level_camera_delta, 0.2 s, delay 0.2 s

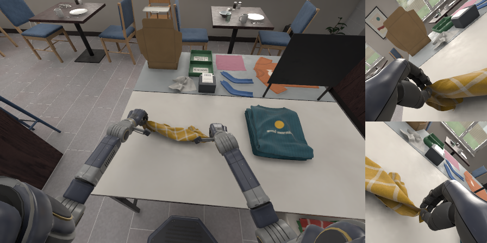R 152 669 419, 1 99 17, 5 -17 98, 0, tips 15 44 121, 21 56 125, 3 57 124, -13 53 122, -28 55 109. L -206 656 514, 7 93 37, -17 38 -91, 0, tips 16 -44 122, 21 -57 125, 5 -55 125, -12 -51 122, -28 -53 109. Base. Head 5 52. Camera 1560, 0 79 61, 100 0 0

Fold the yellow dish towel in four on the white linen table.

R501498500501501500501t502512495i499490496m500496498r500500500l500500500 L500500500500500500501t502487494i499512495m500504498r500499500l500500500 B500500500
